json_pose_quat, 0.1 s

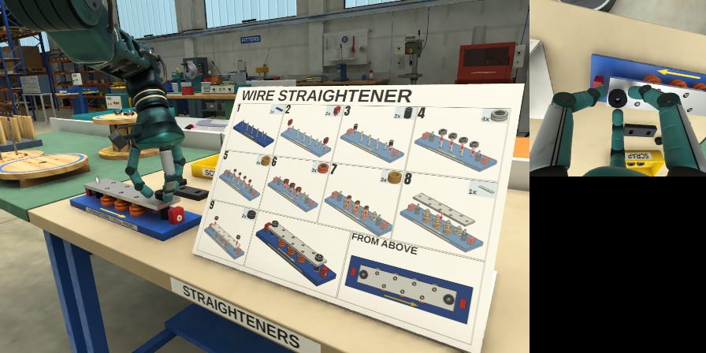R 536 94 76, 3 5 -100, 65 76 6, 37, tips 0 -27 153, 23 13 153, -23 14 152. Base. Camera -54 -305 295, 91 29 -28, 29 -96 -5
{"arm": {"position": [0.536, 0.094, 0.076], "rotation": [0.007, 0.345, 0.938, 0.031], "gripper": 0.037, "thumb": [0.000, -0.027, 0.153], "index": [0.023, 0.013, 0.153], "middle": [-0.023, 0.014, 0.152]}, "base": [0.000, 0.000, 0.000]}

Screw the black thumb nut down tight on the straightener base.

{"arm": {"rotation": [0.005, 0.090, 0.995, 0.032], "gripper": 0.038, "index": [0.023, 0.013, 0.152], "middle": [-0.025, 0.014, 0.152]}}
